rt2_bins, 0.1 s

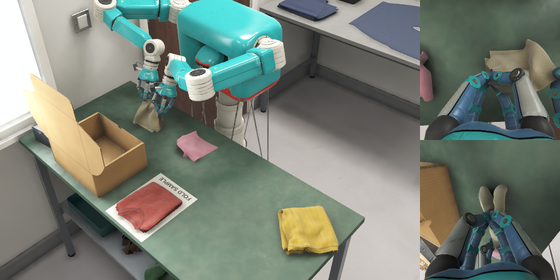R 365 -135 113, 42 10 -90, -72 64 -26, 0, tips 0 -4 123, 4 0 124, 0 6 122, -10 0 124. L 356 -43 85, 44 -2 -90, 67 -65 34, 0, tips 0 8 119, 2 0 124, 0 -6 125, -9 0 121. Base. Camera 1237 1293 1257, -50 -58 -64, -74 67 -3

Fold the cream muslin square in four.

0 123 127 127 128 133 130 255 128 128 128 128 128 128 128 128 128 128 128 128 122 128 127 127 133 128 255 128 128 128 128 128 128 128 128 128 128 128 128 128 128 128
